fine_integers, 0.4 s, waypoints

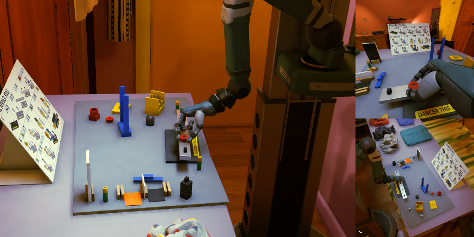R 167 -447 86, 56 -37 -74, -54 -84 1, 9, tips 15 31 123, 16 64 126, 7 45 63. Base. Camera 1561 -647 885, -88 11 -46, 11 99 4
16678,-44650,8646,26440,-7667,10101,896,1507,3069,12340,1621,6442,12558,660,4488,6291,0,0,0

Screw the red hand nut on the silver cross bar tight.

16568,-44612,8724,26277,-7732,10266,0,2519,4843,11729,1836,4636,11958,661,4497,6294,2,0,1
